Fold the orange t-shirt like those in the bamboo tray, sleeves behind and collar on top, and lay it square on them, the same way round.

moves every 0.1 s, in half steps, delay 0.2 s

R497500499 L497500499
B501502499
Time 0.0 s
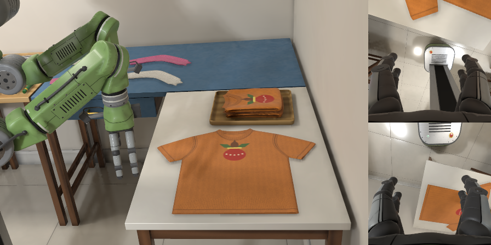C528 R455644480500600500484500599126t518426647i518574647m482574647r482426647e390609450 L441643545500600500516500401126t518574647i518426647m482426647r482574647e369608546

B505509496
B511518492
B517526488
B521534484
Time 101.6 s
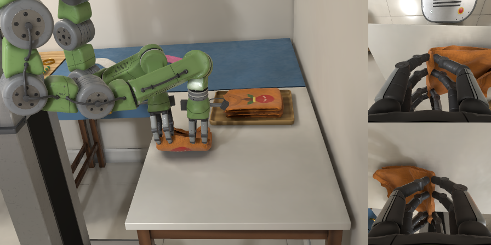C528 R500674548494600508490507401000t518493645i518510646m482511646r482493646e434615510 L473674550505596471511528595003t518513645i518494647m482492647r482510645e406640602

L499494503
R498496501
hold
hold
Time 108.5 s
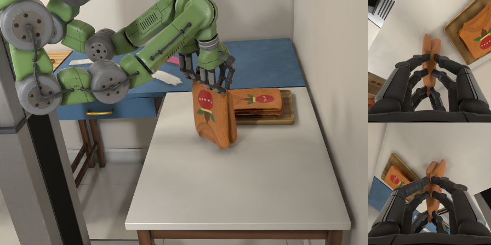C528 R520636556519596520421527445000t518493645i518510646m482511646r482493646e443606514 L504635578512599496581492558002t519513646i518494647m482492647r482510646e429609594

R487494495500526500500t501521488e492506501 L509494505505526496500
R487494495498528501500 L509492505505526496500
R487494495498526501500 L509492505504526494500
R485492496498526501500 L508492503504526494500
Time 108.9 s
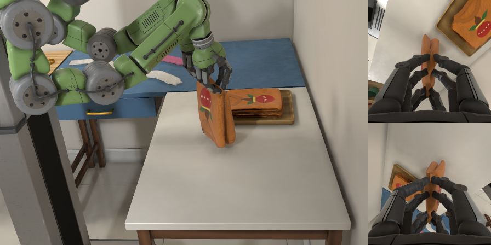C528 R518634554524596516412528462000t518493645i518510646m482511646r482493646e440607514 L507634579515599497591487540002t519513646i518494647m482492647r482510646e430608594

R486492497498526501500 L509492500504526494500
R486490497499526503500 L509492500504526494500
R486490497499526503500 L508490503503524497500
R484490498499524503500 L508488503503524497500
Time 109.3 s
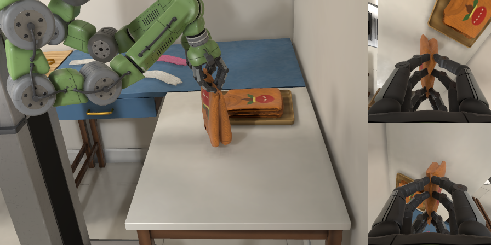C528 R515633554525596510406527480000t518493645i518510646m482511646r482493646e439607515 L509633580519598497596482521002t519513646i518495647m482492647r482510645e431607594

R485490500499524503500 L509488500502524495500
R485490500499524503500 L508490499502524495500
R485488500500524504500 L506490499502524495500
R485488500500524504500 L506488498502524495500
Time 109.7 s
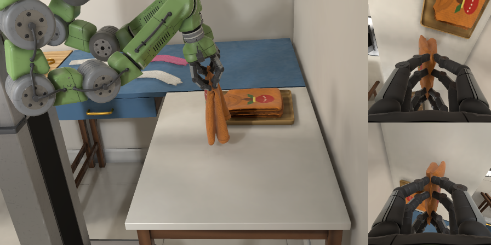C528 R512631553525597504403525499000t518493645i518510646m482511646r482493646e438606516 L512631581521598495598479503002t519513646i518495647m482492647r482509645e432606594

R486490502500520504500 L504488498500520496500
R487492501502516504500 L504490498501516497500
R491492500501512502500r500531480 L502492499501512497500
R493494499499508503500 L499494498499510498500
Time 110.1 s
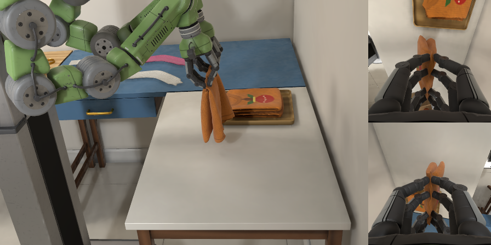C528 R509629554522598500403522514000t518493645i518510646m482511646r482493646e438603517 L513629580523597492596476486002t519513646i518495647m482492647r482509645e433606594

R496496500501504502500
R497498499500502500500
hold
R497498499
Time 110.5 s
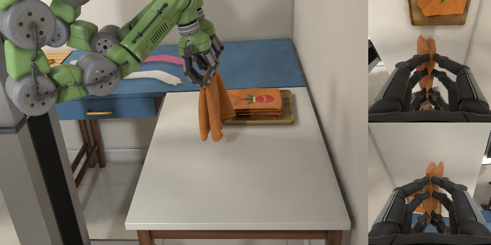C528 R508628554521598499404521520000t518493645i518510646m482511646r482493646e438602517 L514628580523597491595476481002t519513646i518495647m482492647r482509645e433606594

hold
hold
hold
R497498497
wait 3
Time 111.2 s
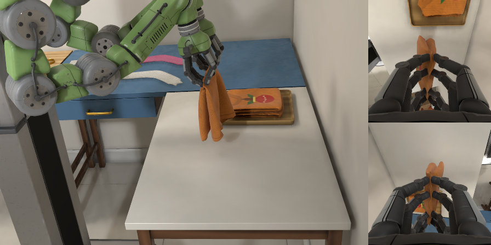C528 R508628554521598499404521520000t518493645i518510646m482511646r482493646e438602517 L514628580523597491595476481002t519513646i518495647m482492647r482509645e433606594

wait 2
B500503501
B501511503
B502523506
B503535509
B503544512
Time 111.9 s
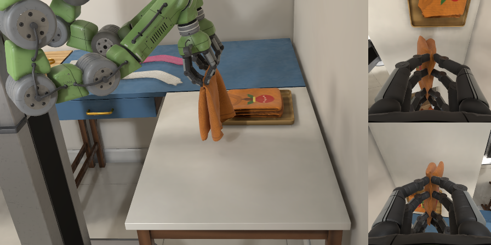C528 R508628555521598499404521519000t518493645i518510646m482511646r482493646e438602519 L514628582523597492595476482002t519513646i518495647m482492647r482509645e433606596

B504550514
B504553515
B504554515
B503551514
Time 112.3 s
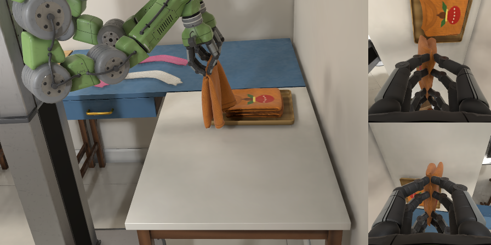C528 R512628582521598500403521515000t518493645i518510646m482511646r482493646e444602545 L516628609523597492596476486002t519513646i518495647m482492647r482509645e435606622

B503545513
B503537511
B503528508
Le513512501 B501516504
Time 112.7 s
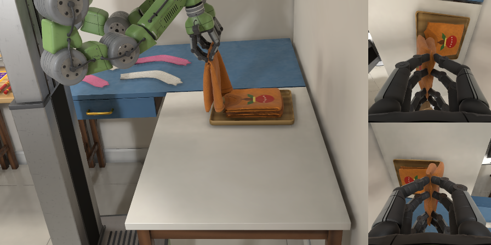C528 R514628608521598500403521511000t518493645i518510646m482511646r482493646e447602567 L517628636524597493596476490002t519513646i518495647m482492647r482509645e436606643

hold
hold
hold
L497498499502500499500
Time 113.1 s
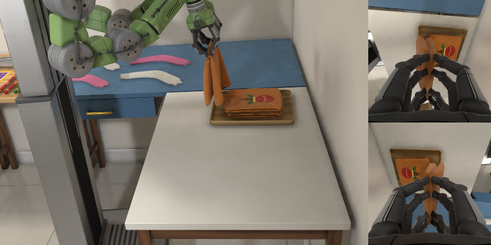C528 R514628616521598500403521510000t518493645i518510646m482511646r482493646e447602571 L517628643524597493597476491002t519513646i518495647m482492647r482509645e436607648

hold
hold
hold
hold
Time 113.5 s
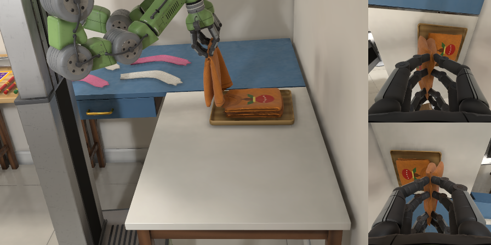C528 R514628614521598501403521510000t518493645i518510646m482511646r482493646e448602571 L517628641524597494596476490002t519513646i518495647m482492647r482509645e436607647

hold
hold
hold
hold
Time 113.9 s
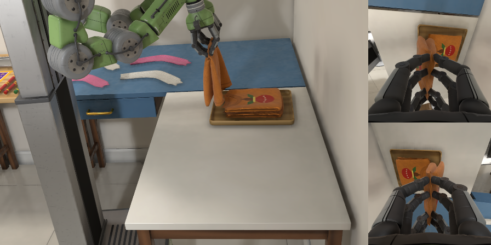C528 R514628615521598501403521510000t518493645i518510646m482511646r482493646e447602571 L517628642524597494596476490002t519513646i518495647m482492647r482509645e436607648

hold
hold
hold
hold
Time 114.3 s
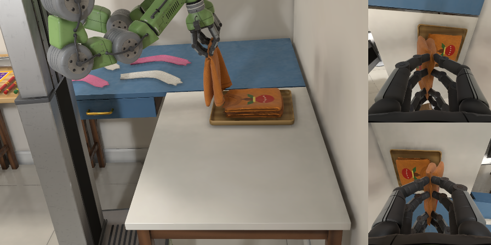C528 R514628615521598501403521510000t518493645i518510646m482511646r482493646e448602571 L517628642524597494596476490002t519513646i518495647m482492647r482509645e436607648

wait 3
R497502499 L497502499
R497506499 L497506499501500502500
R497510499501498502500 L496510500500498504500e506508499
R497514497 L495512498500498504500
